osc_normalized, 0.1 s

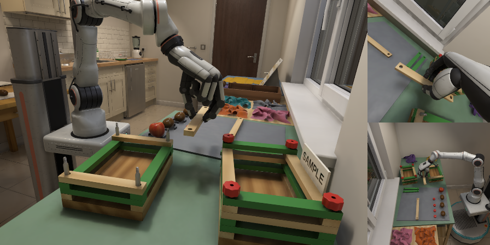R 613 -268 157, 1 0 -100, 100 -6 1, 20, tips 21 45 176, 33 86 178, 9 86 178, -14 61 80, -31 59 72. Base. Camera 689 -908 347, -18 93 -32, 98 20 4

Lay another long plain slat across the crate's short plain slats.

[-0.071, -0.129, 0.012, 0.001, 0.005, 0.011, 0.93, 0.000, 0.000, 0.000, 0.000, 0.000, 0.000, 0.000, 0.000, 0.000, 0.000, 0.000, 0.000, 0.000, 0.000, 0.000, 0.000, 0.000, 0.000]
